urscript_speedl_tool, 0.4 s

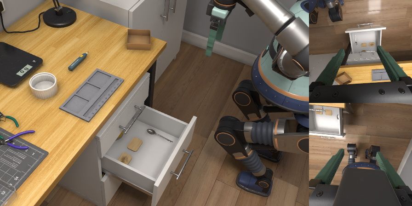R 263 618 1172, 0 100 0, 45 0 89, 80. L 224 632 825, 0 100 0, -45 0 -89, 80. Camera 1309, 5 74 67, 100 -7 0

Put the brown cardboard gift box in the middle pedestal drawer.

speedl(in_tool([0.000, 0.000, 0.000, 0.00, 0.00, 0.00]), a=5) # right
rq_move(0) # right
speedl(in_tool([-0.014, 0.007, 0.050, 0.19, -0.22, -0.22]), a=5) # left
rq_move(19) # left
